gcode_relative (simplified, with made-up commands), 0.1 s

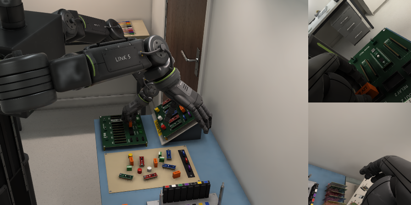R 560 -100 503, 0 0 -100, 100 0 0, 81, tips 13 -10 103, 18 89 104, 3 90 105, -11 90 102, -24 88 86. L 240 459 58, 0 0 -100, 91 42 0, 9, tips 13 -28 105, 20 -50 105, 6 -49 106, -8 -34 50, -18 -34 45. Base. Camera 640 -829 1020, -19 82 -54, 97 24 3

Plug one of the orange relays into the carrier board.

T2 G91 G1 X0.2 Y0.1 Z-2.2 A0.0 B0.0 C-0.2 S0.0
